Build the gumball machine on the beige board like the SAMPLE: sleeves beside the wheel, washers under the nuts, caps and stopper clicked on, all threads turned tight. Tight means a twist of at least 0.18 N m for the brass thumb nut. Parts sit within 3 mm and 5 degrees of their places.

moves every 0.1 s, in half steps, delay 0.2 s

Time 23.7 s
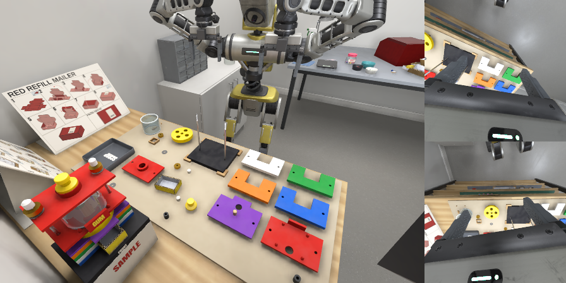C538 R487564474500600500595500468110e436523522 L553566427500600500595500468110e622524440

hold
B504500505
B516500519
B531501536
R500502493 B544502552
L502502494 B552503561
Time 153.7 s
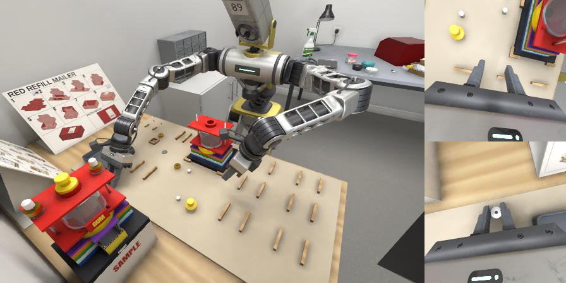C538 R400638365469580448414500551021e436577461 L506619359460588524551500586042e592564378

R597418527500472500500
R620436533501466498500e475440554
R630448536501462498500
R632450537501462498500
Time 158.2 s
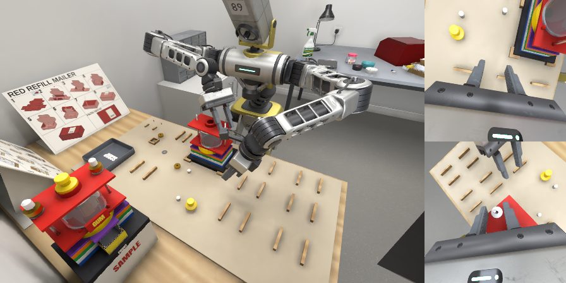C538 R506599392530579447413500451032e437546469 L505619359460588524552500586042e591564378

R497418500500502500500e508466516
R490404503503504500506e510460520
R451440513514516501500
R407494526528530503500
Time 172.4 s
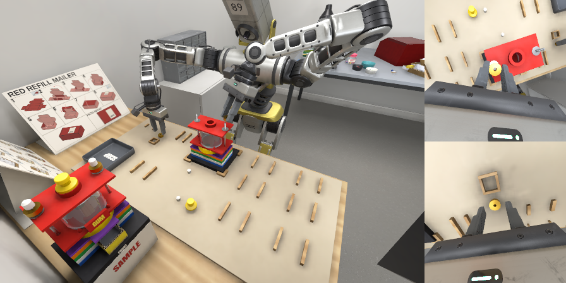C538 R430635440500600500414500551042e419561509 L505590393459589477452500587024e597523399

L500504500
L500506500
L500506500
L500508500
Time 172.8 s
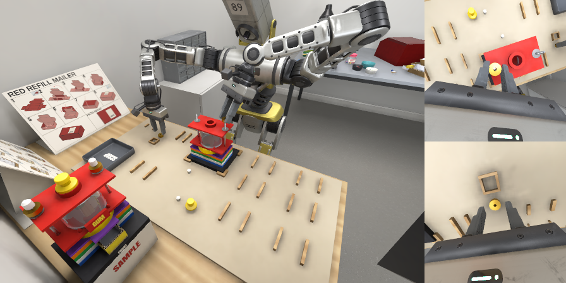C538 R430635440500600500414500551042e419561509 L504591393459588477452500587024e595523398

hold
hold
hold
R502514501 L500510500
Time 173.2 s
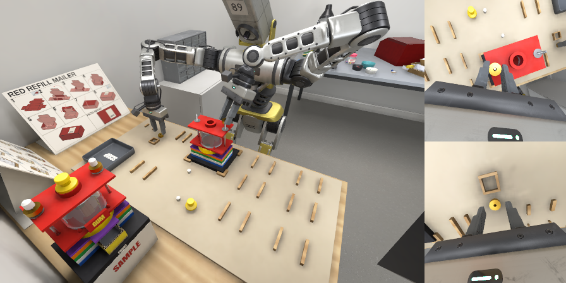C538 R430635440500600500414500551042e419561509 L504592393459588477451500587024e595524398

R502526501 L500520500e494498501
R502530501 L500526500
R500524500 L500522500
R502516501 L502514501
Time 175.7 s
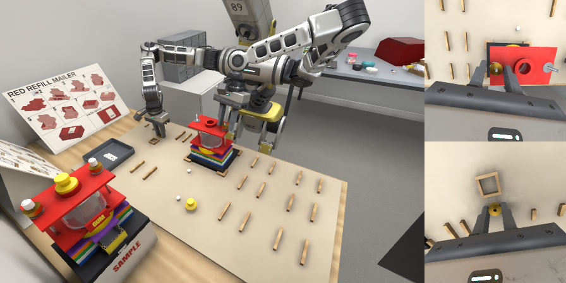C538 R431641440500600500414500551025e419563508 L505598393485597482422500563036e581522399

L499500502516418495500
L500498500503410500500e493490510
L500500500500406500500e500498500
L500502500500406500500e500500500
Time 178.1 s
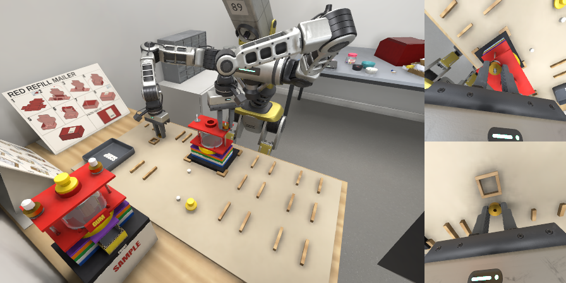C538 R431641440501600500414500551025e419563508 L505598393500600500401500489025e575527396

L502500501500614500500
L502500501500614500500e503522485
L502500501500614500500
L502500501500614500500
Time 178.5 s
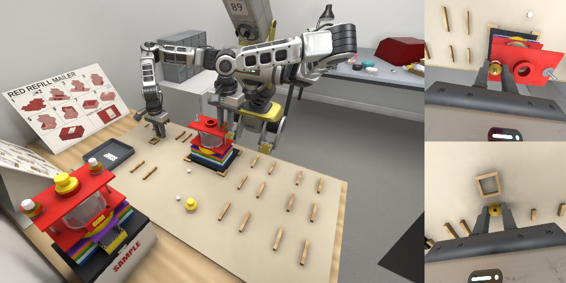C538 R431641440501600500414500551025e419563508 L505598393500600500425500567025e576533391

L503500500500614500500
L503500500500614500500
L503500500500614500500e500518490
L503500500500614500500
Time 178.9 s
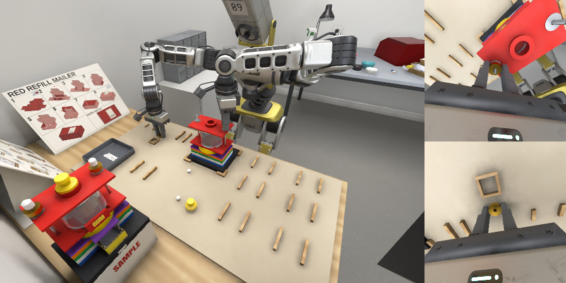C538 R431641440501600500414500551025e419563508 L505598394500600500500500600025e577539387

L501500498498614499500
L501500498498614499500
L501500498500614500500
L502500497500614500500e500516493
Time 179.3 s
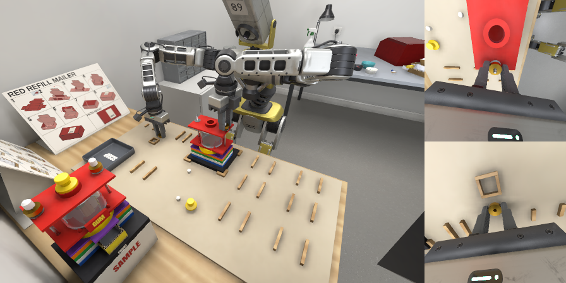C538 R431641440500600500414500551025e419563508 L505598394500600500574500567025e576543385

L502500497500614500500
L501500498500614500500
L500500497500614500500
L500500497500614500500e498514496
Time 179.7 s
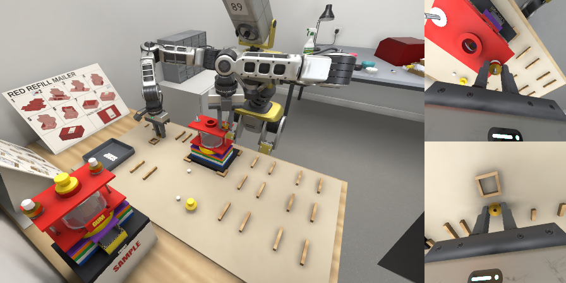C538 R431641440500600500414500551025e419563508 L505598394500600500599500489025e576548383

L500500497500614500500
L500500497500614500500
L500500497500588500500
L498500499499544502500
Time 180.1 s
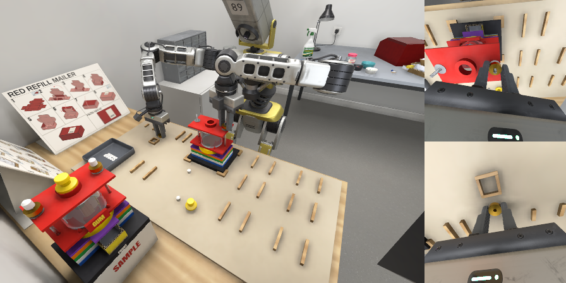C538 R431641440500600500414500551025e419563508 L505598394500600500558500419025e576552382

hold
hold
L498500499500498500510
L498500499500498500508
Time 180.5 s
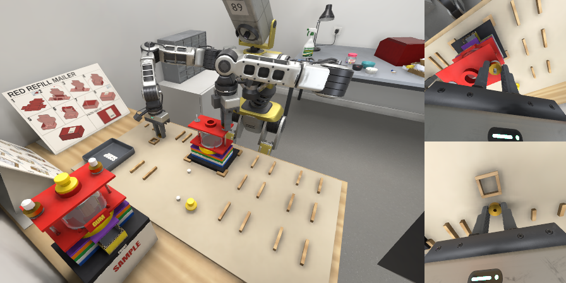C538 R431641440500600500414500551025e419563508 L505598394500600500531500405025e575554381

hold
hold
L500500500500492500500
L500500500500454500500
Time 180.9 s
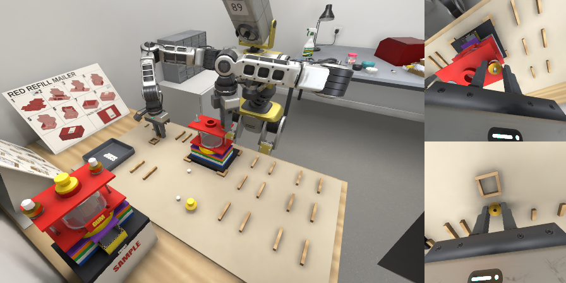C538 R431641440501600500414500551025e419563508 L505598393500600500532500405033e575554381

L500500500500412500500e504482505
L500500500500390500500
L500500500500386500500
L500500500500384500500
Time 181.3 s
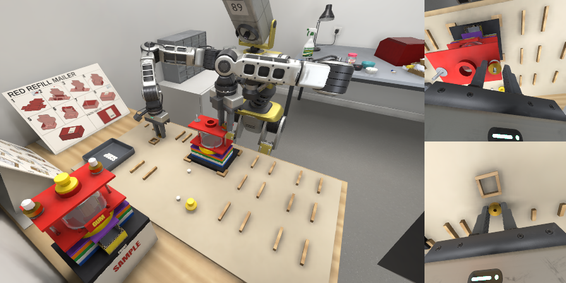C538 R431641440500600500414500551025e419563508 L505598393500600500569500427033e576552382

L500500500500384500500e502478507
L500500500500386500500
L499500502500386500500
L500500500500384500500e503478510
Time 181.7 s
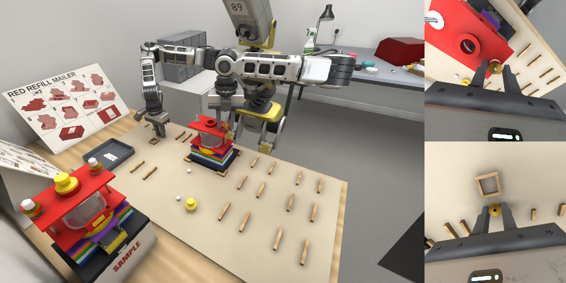C538 R431641440500600500414500551025e419563508 L505598393500600500600500504033e576548383

L500500500500384500500
L500498500500386500500
L500500500500386500500
L500500500500386500500e501474513
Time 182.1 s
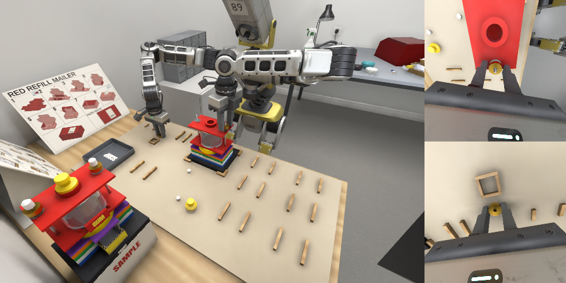C538 R431641440500600500414500551025e419563508 L505598394500600500564500577033e576544385

L500500500500386500500
L500500500500384500500
L500500500500384500500
L500500500500386500500e499470519
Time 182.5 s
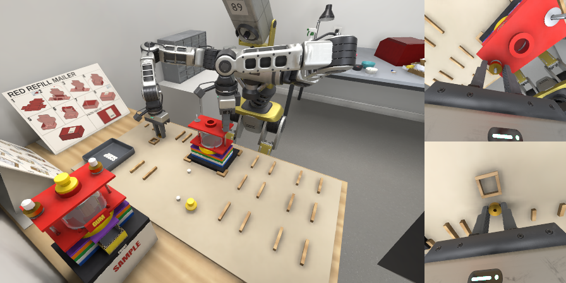C538 R431641440500600500414500551025e419563508 L505598393500600500485500599033e577539387

L500500500500386500500
L500500500500386500500
L500500500500386500500
L500500500500384500500
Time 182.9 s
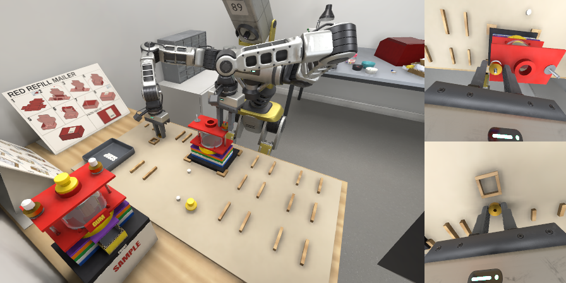C538 R431641440500600500414500551025e419563508 L505599393500600500416500554033e576533391

L500500500500384500500
L500500500500386500500e490466530
L500500500500386500500
L499498502501386498500
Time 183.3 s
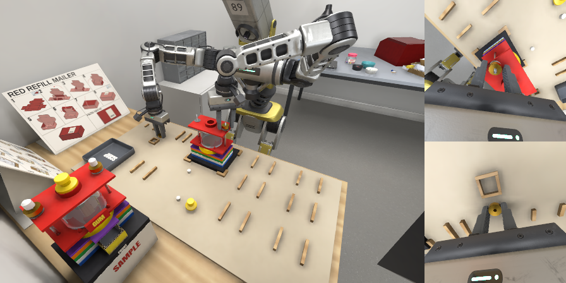C538 R431641440500600500414500551025e419563508 L505599393500600500404500472033e576528395

L500500500501394498483
L500500500500432500500
hold
L500500500500496500500
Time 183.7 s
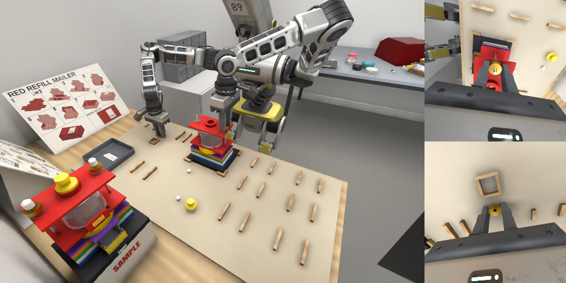C538 R431641440500600500414500551025e419563508 L505598394500600500451500413025e573521401

L500500500500508500500
L500500500500550500500
L500500500500596500500
L500500500500618500500
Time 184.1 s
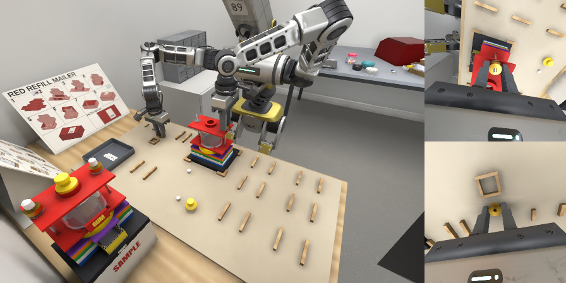C538 R431641440500600500414500551025e419563508 L505598394500600500450500413025e573521402

L500500500500620500500
L500500500500622500500
L500500500500622500500e507526478
L500500500500622500500
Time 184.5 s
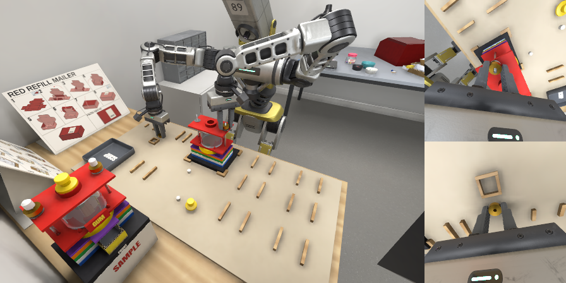C538 R431641440500600500414500551025e419563508 L505598394500600500402500480025e575527396

L500500500500622500500
L500500500500622500500
L500500500500622500500e503526482
L500500500500622500500
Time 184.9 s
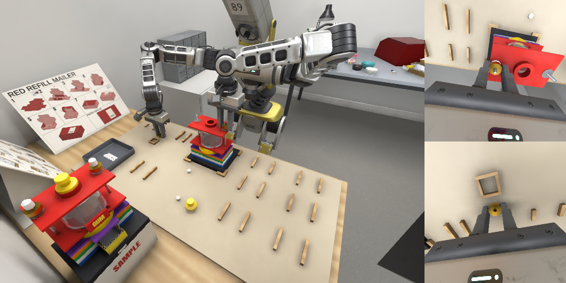C538 R431641440500600500414500551025e419563508 L505599394500600500424500565025e576533391

L500500500500622500500
L501500498500622500500e501524488
L501500498500622500500
L501500498500620500500
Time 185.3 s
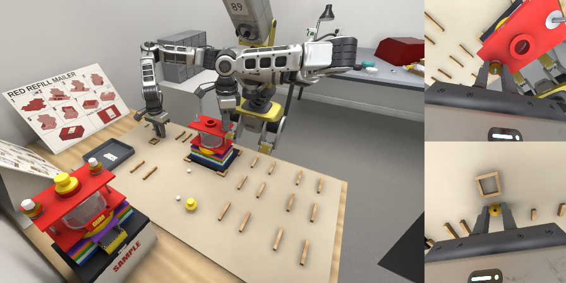C538 R431641440500600500414500551025e419563508 L505599394500600500503500600025e577539387

L501500498500622500500
L501500498500622500500e499518492
L501500498500622500500
L501500498500622500500
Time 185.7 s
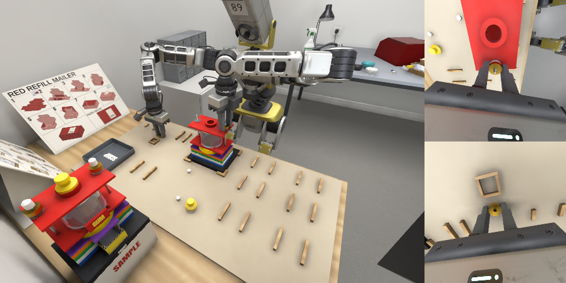C538 R431641440500600500414500551025e419563508 L505599394500600500580500560025e577545384

L501500498500622500500
L501500498500622500500e496516495
L501500498500622500500
L501500498500622500500
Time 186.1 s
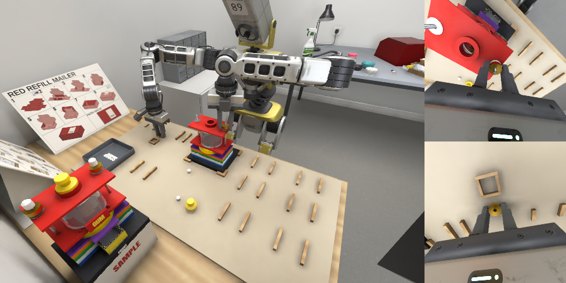C538 R431641440501600500414500551025e419563508 L505599394500600500597500475025e576549383

L501500498499622502500
L500500500499622502500e498512496
L500500500500614500500
L500500500500572500500
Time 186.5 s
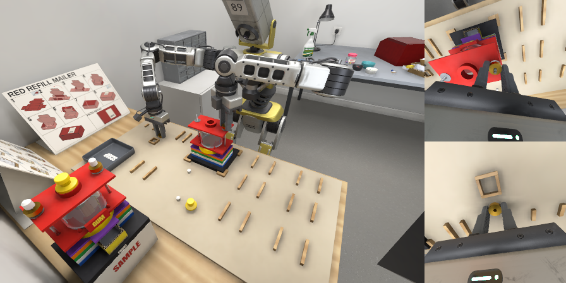C538 R431641440501600500414500551025e419563508 L505599394500600500541500409025e576553381

hold
L500500500500504500500
hold
L500500500500500500510
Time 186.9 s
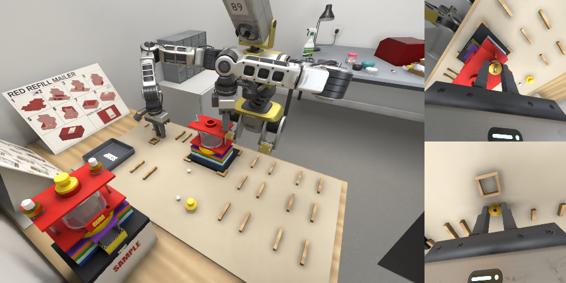C538 R431641440500600500414500551025e419563507 L505599394500600500499500400025e575555381

L500500500500500500508
hold
hold
L500500500500492500500
L500500500500450500500
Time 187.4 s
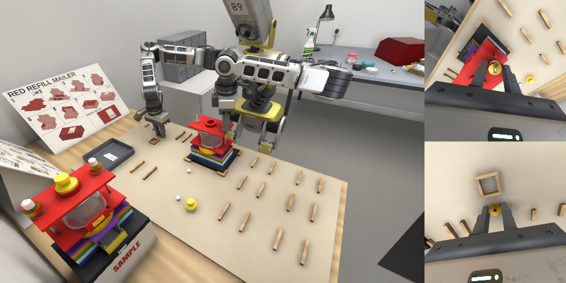C538 R431641440500600500414500551025e419563507 L505599394500600500499500400033e575555381

L500500500500406500500
L500500500500384500500e504480505
L500500500500378500500
L500500500500378500500
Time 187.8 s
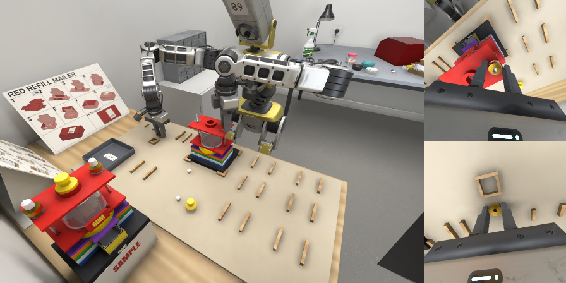C538 R431641440500600500414500551025e419563507 L505599394500600500534500406033e575554381

L500500500500378500500e502480507
L500500500500378500500
L500500500500378500500
L500500500502378501500e501478508
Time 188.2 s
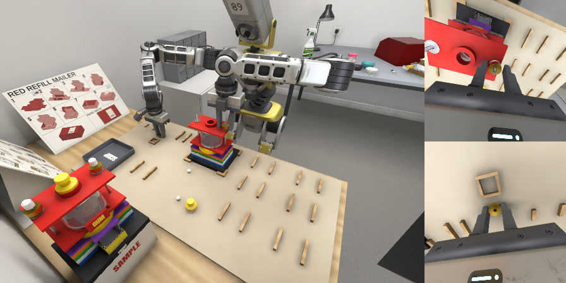C538 R431641440500600500414500551025e419563507 L505599393500600500594500467033e576550382

L500500500500378500500
L500498500500380500500
L500500500500380500500
L500500500500378500500e502476511
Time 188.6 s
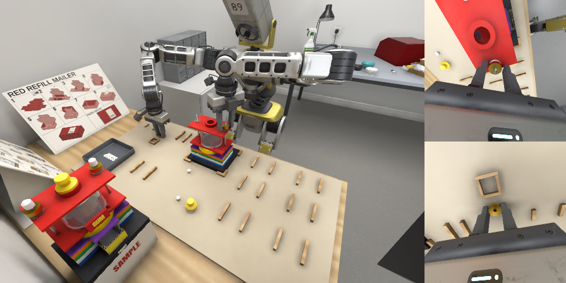C538 R431641440500600500414500551025e419563507 L505599394500600500585500553033e576545384

L500500500500378500500
L500500500500378500500
L500500500500378500500e501472516
L500500500500378500500
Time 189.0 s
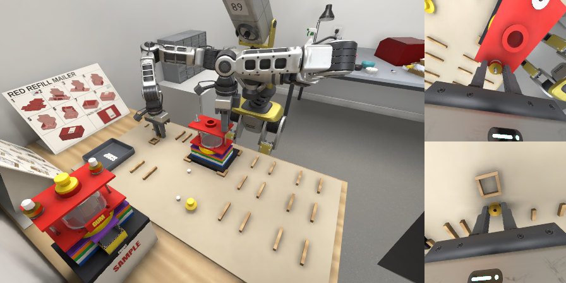C538 R431641440500600500414500551025e419563507 L505599393500600500512500599033e577540386

L499500502500378500500
L500500500500380500500
L500500500500380500500e496468522
L500500500500378500500
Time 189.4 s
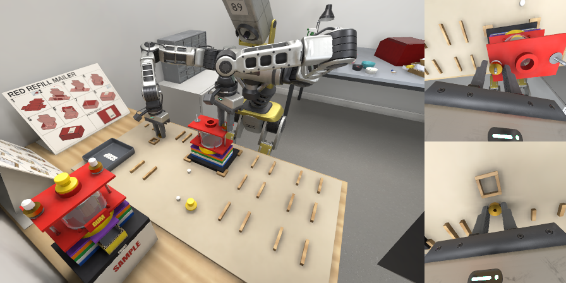C538 R431641440500600500414500551025e419563508 L505599394500600501429500571033e576535389

L500498500500378500500
L500500500500378500500
L500500500500378500500
L500500500500380500500e488466533
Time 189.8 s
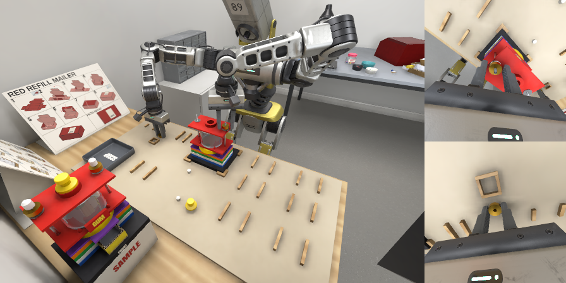C538 R431641440500600500414500551025e419563508 L505599393500600500401500490033e576529394

L500500500500388500483
L500500500500428500500
L500500500500472500500
hold
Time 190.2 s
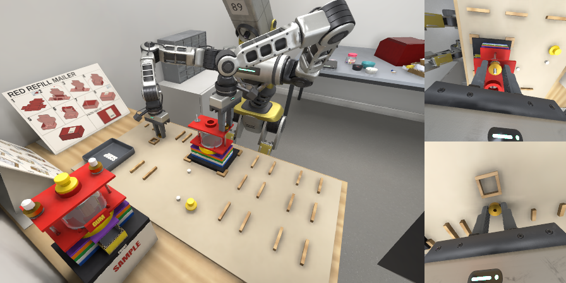C538 R431641440500600500414500551025e419563508 L505599393500600500444500417025e574522401

L500500500501508498500
L500500500501552498500
L500500500500596500500
L500500500500618500500
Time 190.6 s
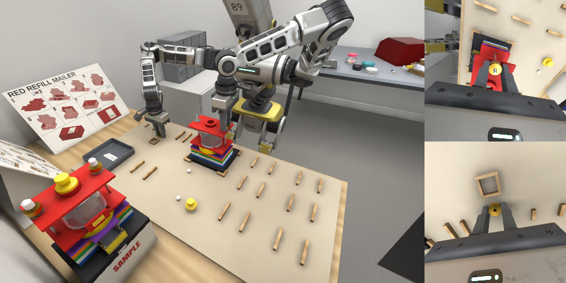C538 R431641440500600500414500551025e419563508 L505599393500600500453500412025e573521401

L500500500500620500500
L500500500500622500500
L500500500500622500500
L500500500500622500500e504526481
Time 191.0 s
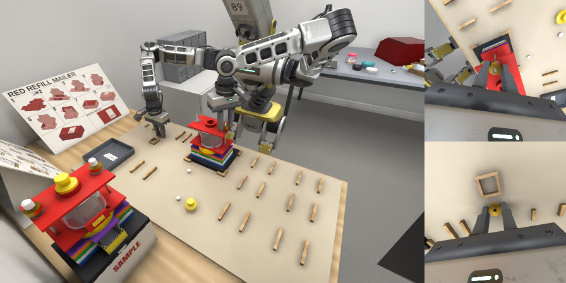C538 R431641440500600500414500551025e419563508 L505599393500600500404500471025e575528395

L500500500500622500500
L502500501500622500500
L502500501500622500500
L502500501500622500500e501524486
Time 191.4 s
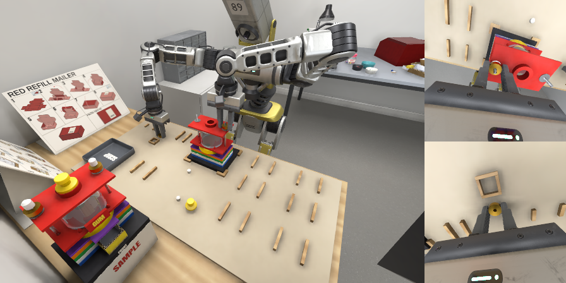C538 R431641440500600500414500551025e419563508 L505599393500600500418500557025e576534390

L502500501500622500500
L503500500500622500500
L501500498500622500500
L501500498498622499500e499518492
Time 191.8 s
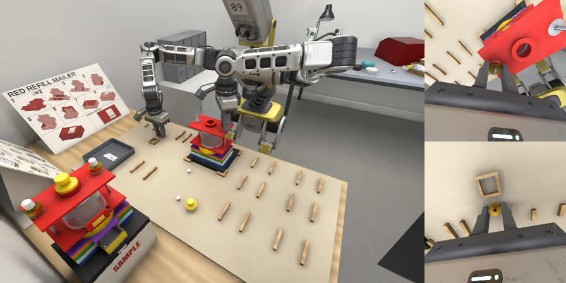C538 R431641440501600500414500551025e419563508 L505599394500600500493500600025e577540387

L501500498500622500500
L501500498500622500500
L501500498500620500500
L501500498500622500500e499516494
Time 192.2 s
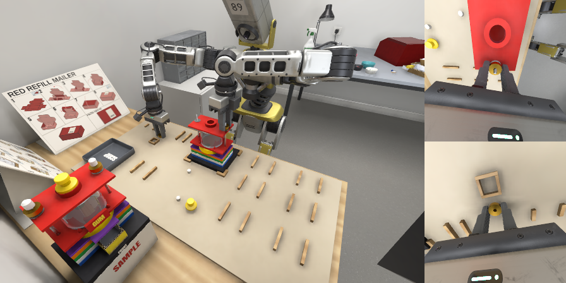C538 R431641440500600500414500551025e419563508 L505599394500600500565500576025e576545384

L501500498500622500500
L501500498499622502500
L501500498499622502500
L500500497500622500500e499516494
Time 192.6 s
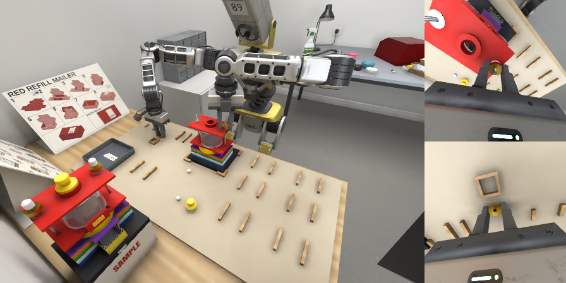C538 R431641440500600500414500551025e419563508 L505599394500600500599500485025e576549383

L500500497500622500500
L500500500500622500500
L500500500500614500500
L500500500500572500500
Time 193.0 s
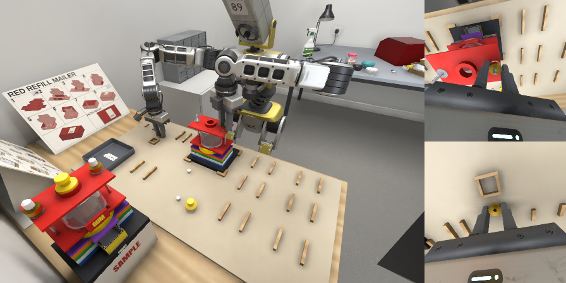C538 R431641440500600500414500551025e419563508 L505599394500600500550500413025e576553381

L500500500500526500500
L500500500500504500500
hold
L500500500500500500510
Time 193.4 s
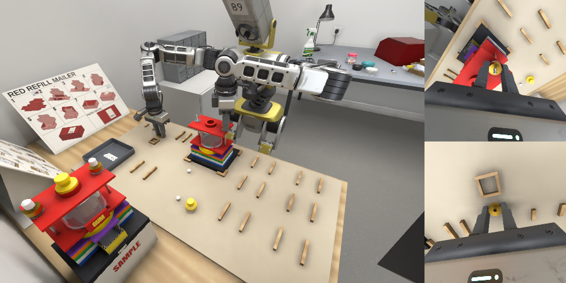C538 R431641440500600500414500551025e419563508 L505599394500600500498500400025e575556381

L500500500500500500508
hold
hold
L500500500500492500500
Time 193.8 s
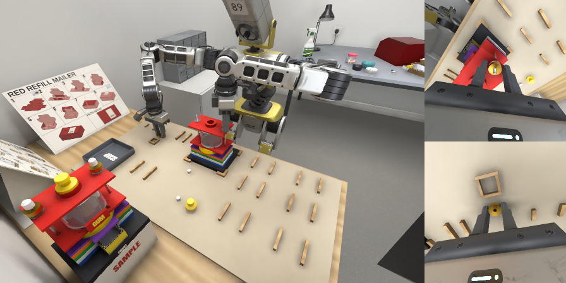C538 R431641440500600500414500551025e419563508 L505599394500600500498500400033e575556381

L500500500500450500500e502486504
L500500500500406500500
L498498499500384500500
L500500500500378500500
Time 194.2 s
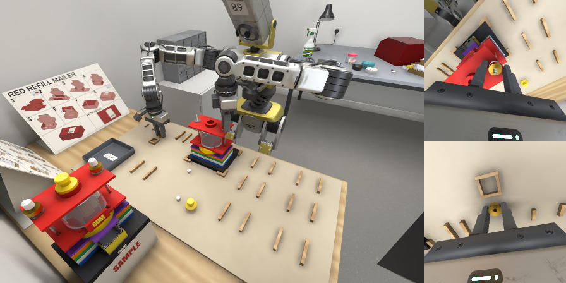C538 R431641440500600500414500551025e419563508 L505599394500600500522500403033e575555381

L500500500500378500500e504478505
L500500500500378500500
L500500500500378500500
L500500500500378500500
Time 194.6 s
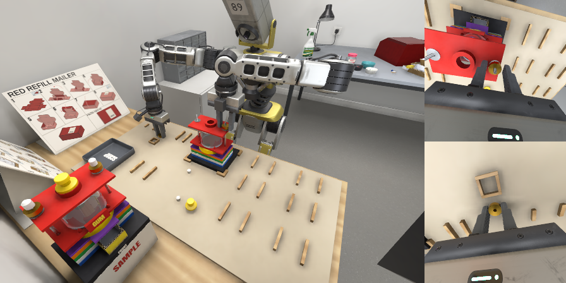C538 R431641440500600500414500551025e419563508 L505599393500600500590500456033e576551382

L500500500500378500500e504478508
L500500500500378500500
L500500500500378500500
L500500500499378502500e502476511
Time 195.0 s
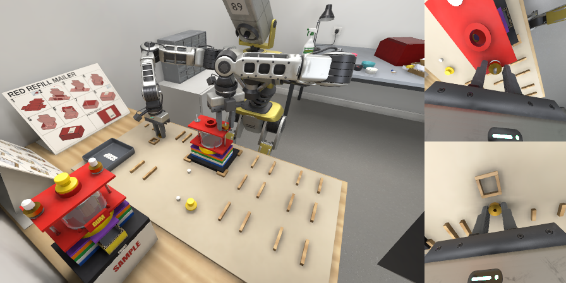C538 R431641440500600500414500551025e419563507 L505599393500600500590500543033e576547383

L500500500500380500500
L500500500500380500500
L500500500500378500500e501474513
L500498500500378500500
